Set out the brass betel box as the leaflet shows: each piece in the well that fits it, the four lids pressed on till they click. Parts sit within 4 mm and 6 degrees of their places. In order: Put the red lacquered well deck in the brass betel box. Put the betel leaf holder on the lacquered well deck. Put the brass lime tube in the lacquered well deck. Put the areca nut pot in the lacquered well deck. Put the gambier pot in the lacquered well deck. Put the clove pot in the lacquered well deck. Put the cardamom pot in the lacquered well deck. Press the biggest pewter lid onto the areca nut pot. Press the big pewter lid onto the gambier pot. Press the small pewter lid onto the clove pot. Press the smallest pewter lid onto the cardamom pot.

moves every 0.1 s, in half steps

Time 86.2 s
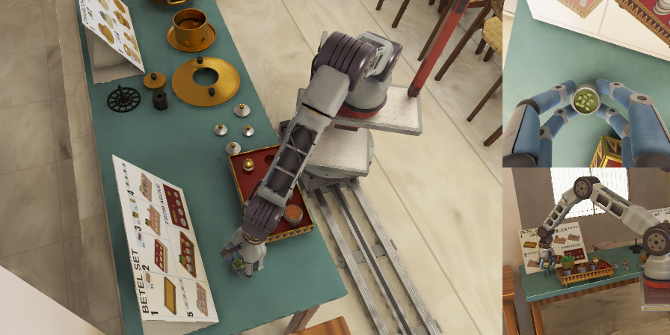C557 R505763344479596484438500579024t519480646i518519647m482517646r482483647e559648420

Ri500488496
Rr500508497
hold
Ri500488496
R500498500
R500488500
R500474502
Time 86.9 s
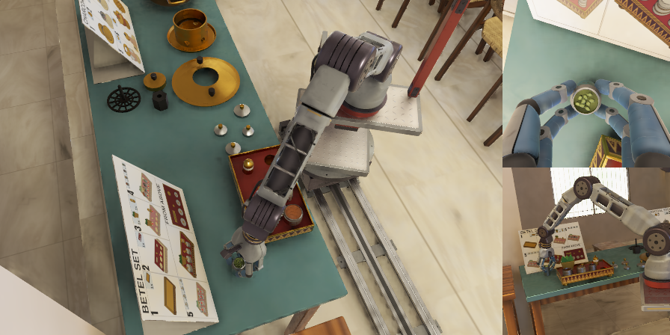C557 R505763344479596484438500579023t519480646i518519647m482516646r482483646e559648421

R504452513500502500500
R508434527500504498500
R515414542500506500500t500509497i500486495m500491497r500510496
R519408552500508500500t500510497i500485495m500490497r500511496
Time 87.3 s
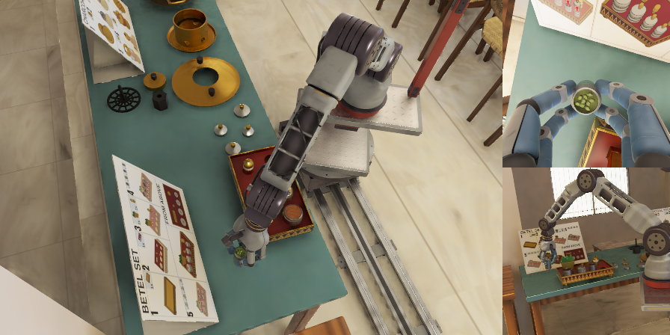C557 R507750349479596484440500580023t519480646i518519647m482516646r482483646e562639427

R524402559502508500500t500511496i500483494m500488496r500513495
R523408563502508498500
R528418572502510500500
R530434584500512500500i500484494
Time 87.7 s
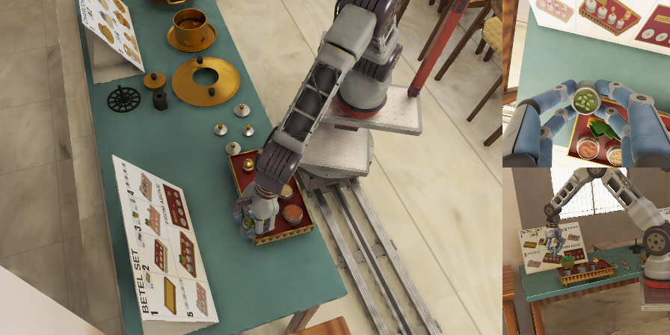C557 R511733360478596485444500583022t519481646i518519647m482516646r482484646e570624441

R536456595500512500500
R537478601502514500500
R539492605502514500500
R540498607502514498500
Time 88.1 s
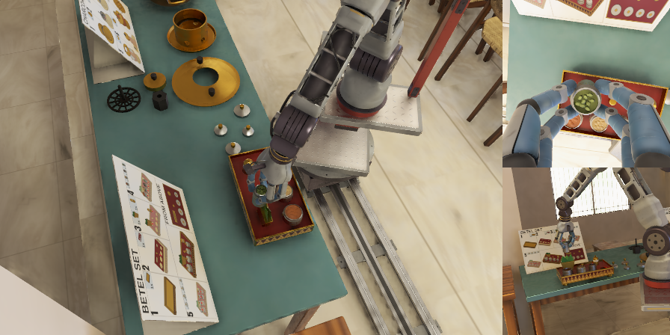C557 R519725382476596487453500588022t519481646i518519647m482516646r482484646e578613456

R538500607500514498500
R538500605500516500500
R540498607502516500500
R540500607502514500500
